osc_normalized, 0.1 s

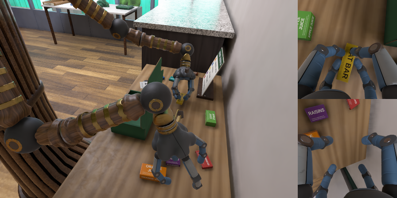R 685 -423 941, 37 -17 -91, 30 -91 29, 106, tips 0 -63 179, 63 0 179, 0 63 179, -63 0 179. L 792 90 855, -10 -59 -80, -79 -44 42, 37, tips 0 25 175, 21 0 174, 5 -32 178, -31 7 178. Base. Camera 538 -733 1465, 6 80 -60, 100 -4 3

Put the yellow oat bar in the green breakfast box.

[0.000, 0.000, 0.000, 0.000, 0.000, 0.000, -0.09, 0.000, 0.000, 0.000, 0.000, 0.000, 0.000, 0.000, 0.000, 0.000, 0.000, 0.000, 0.000, -0.001, 0.000, 0.041, 0.000, 0.000, 0.000, 0.77, 0.000, 0.000, 0.000, 0.000, 0.000, 0.000, 0.000, 0.000, 0.000, 0.000, 0.000, 0.000, 0.000, 0.000, 0.000]
